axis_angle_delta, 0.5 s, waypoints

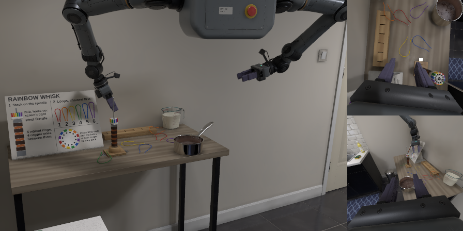R 288 -250 362, 7 96 -29, 100 -5 7, 43. L 473 348 201, 3 -42 -91, -100 -5 -1, 52. Base. Camera -1199 575 617, 92 -30 -26, -30 -95 2

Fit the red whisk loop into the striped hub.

right position: 0.0 0.0 0.0
left position: 5.6 -12.7 0.9; rotation: -0.02 -0.07 1.00 28.8
base: 0.0 0.0 0.0
